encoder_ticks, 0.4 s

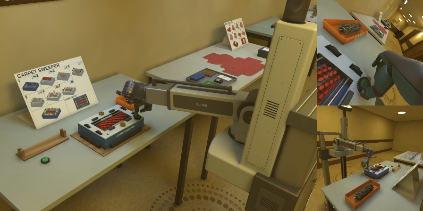R joints -13 82 91 -40 -89 101, 626 4 80, 0 -6 -100, 9 -99 6, 25, tips 17 17 107, 16 78 105, 6 36 87, -9 32 78, -18 32 70. Torso joints 709. Base. Camera -286 1101 912, 52 -71 -48, -78 -62 8
1904,2981,91,1595,1036,3197,25,17,17,107,16,78,105,6,36,87,-9,32,78,-18,32,70,709,0,0,2048

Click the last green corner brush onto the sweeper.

1900,2995,89,1586,1022,3191,24,16,18,106,16,77,105,7,36,86,-8,31,77,-18,32,71,709,0,0,2048
